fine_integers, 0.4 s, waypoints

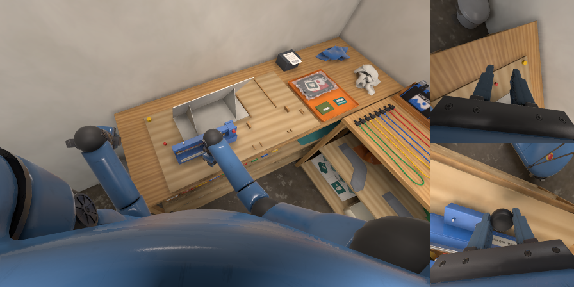R 428 43 885, 0 0 -100, -88 48 0, 37. L 400 440 1073, 41 29 -86, 90 2 43, 32. Base. Camera 94 5 1711, 46 4 -89, 9 -100 0
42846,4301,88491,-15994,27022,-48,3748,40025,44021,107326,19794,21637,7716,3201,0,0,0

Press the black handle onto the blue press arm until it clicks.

46341,13726,99618,-17960,25803,-25,2770,40038,44058,107307,19793,21637,7711,3201,0,5,1
